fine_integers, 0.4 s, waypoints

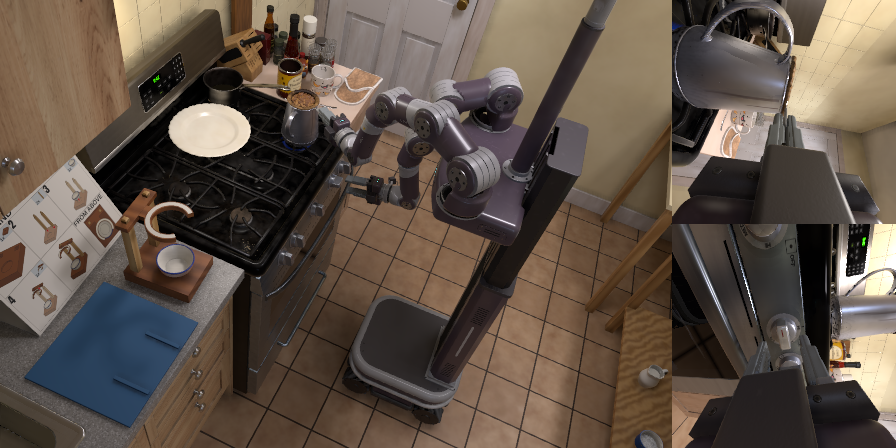R 431 -128 854, 98 -1 -20, 20 1 98, 44. L 575 -153 1105, 80 -60 -1, 2 1 100, 6. Base. Camera 110 1329 2355, 15 -64 -76, -92 -37 13
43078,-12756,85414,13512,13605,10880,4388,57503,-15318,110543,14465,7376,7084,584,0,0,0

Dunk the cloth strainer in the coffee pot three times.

43084,-12757,85413,13509,13605,10879,4388,57808,-15431,126015,14421,7288,7162,36,10,10,0
